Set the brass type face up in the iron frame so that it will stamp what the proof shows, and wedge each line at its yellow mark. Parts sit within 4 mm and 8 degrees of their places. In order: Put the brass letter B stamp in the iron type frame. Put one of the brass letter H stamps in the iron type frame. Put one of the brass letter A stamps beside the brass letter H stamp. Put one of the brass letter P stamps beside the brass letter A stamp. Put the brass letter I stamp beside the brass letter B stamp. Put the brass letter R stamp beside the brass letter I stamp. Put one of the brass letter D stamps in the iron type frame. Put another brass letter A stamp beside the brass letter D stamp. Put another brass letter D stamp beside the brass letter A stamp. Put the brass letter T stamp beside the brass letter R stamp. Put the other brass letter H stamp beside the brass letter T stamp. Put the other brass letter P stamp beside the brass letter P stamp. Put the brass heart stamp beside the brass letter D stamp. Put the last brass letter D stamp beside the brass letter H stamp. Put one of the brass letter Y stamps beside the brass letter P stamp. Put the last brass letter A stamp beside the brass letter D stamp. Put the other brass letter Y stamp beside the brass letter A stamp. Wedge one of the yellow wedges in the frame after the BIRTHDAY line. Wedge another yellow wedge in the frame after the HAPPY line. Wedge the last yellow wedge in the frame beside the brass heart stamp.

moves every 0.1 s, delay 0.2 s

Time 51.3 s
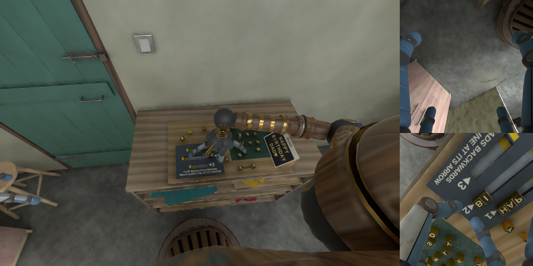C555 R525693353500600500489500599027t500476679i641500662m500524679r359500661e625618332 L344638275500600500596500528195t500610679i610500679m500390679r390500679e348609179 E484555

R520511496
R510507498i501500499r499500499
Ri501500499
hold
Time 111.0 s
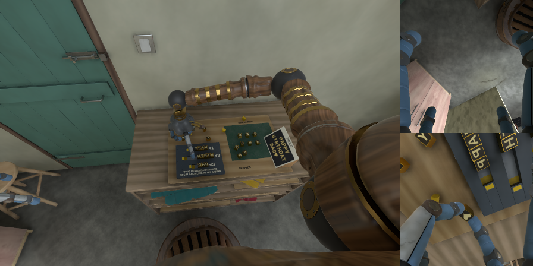C555 R478693378500600501408500461018t500481679i635500667m500519680r365500667e578594368 L344638274500600500596500528195t500610679i610500679m500390679r390500679e349609179 E484555

R521497454499519500500i496500503r505500503e519511491
R521501455499518499500i497500502r505500503e517515490
R519504457499518499500i499500500e515518489
R517505462499518500500e513517489
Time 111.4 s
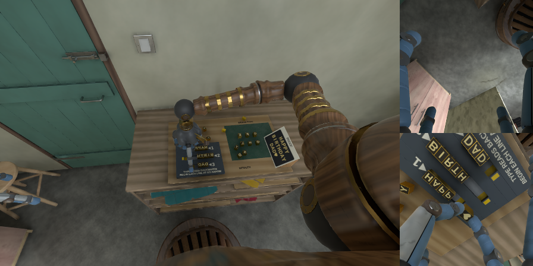C555 R485689362500600501401500486018t500481679i632500668m500519680r368500668e588597365 L344638274500600500596500528195t500610679i610500679m500390679r390500679e349609179 E484555

R513507472499516500500i499500500
R509508482499516500500
R505505491499522500500
R503501497500530499500
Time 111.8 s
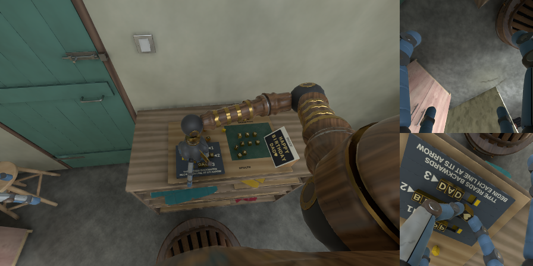C555 R493691343500600501401500516018t500481679i630500669m500519680r371500670e595604360 L344638275500600500596500528195t500610679i610500679m500390679r390500679e348609179 E484555

R501500499500538499500
R500500499500543500500e503529483
R501500499500546500500
R501499500500546500500
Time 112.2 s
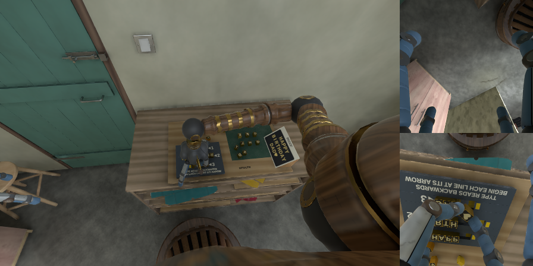C555 R494693341500600500414500551018t500481679i629500670m500519680r371500670e597615354 L344638275500600500596500528195t500610679i610500679m500390679r390500679e348609179 E484555

R502499499500541500500
R501501499501533500500e499522484
R501508499501518500500
R501514500
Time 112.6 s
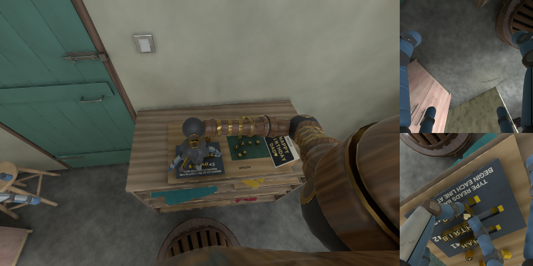C555 R494693341500600499466501594018t500481679i629500670m500519680r371500670e598629344 L344638275500600500596500528195t500610679i610500679m500390679r390500679e348609179 E484555

R501510500500500500500
hold
R501499499
hold
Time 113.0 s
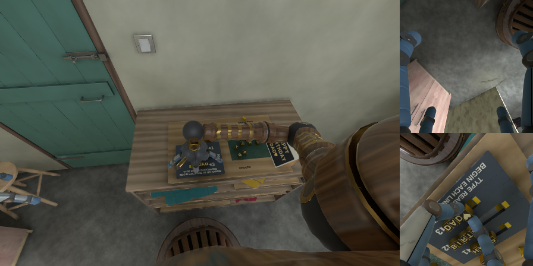C555 R494697341500600500489500599018t500481679i629500670m500519680r371500670e598633341 L344638275500600500596500528195t500610679i610500679m500390679r390500679e348609179 E484555

hold
R502501500
R503503501
R503505501
R503506500
